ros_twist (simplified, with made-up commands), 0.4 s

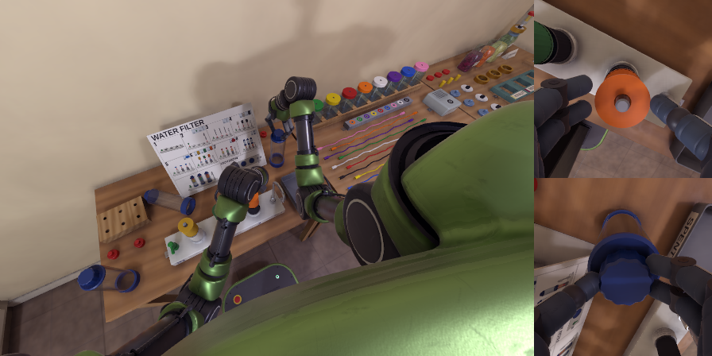R 587 -335 208, -2 0 -100, -90 -44 2, 35, tips 0 -25 145, 12 26 146, -12 27 146. L 392 -119 200, 20 9 -97, 37 -93 -1, 47, tips 0 31 145, 12 -33 147, -12 -33 147. Base. Camera 93 -32 831, 45 -23 -87, -45 -89 0

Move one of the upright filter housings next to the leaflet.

right_twist: {linear: {x: 0.000, y: 0.000, z: 0.000}, angular: {x: 0.00, y: 0.00, z: 0.00}}
right_gripper: {position: 0.020}
right_thumb: {thumb_x: 0.000, thumb_y: 0.000, thumb_z: 0.000}
right_index: {index_x: 0.000, index_y: 0.000, index_z: 0.000}
right_middle: {middle_x: 0.000, middle_y: 0.000, middle_z: 0.000}
left_twist: {linear: {x: 0.104, y: 0.189, z: 0.055}, angular: {x: -0.04, y: 0.11, z: 0.50}}
left_gripper: {position: 0.061}
left_thumb: {thumb_x: 0.000, thumb_y: 0.015, thumb_z: 0.000}
left_index: {index_x: 0.000, index_y: -0.009, index_z: 0.000}
left_middle: {middle_x: 0.000, middle_y: -0.011, middle_z: -0.001}
cmd_vel: {linear: {x: 0.000, y: 0.000}, angular: {z: 0.000}}
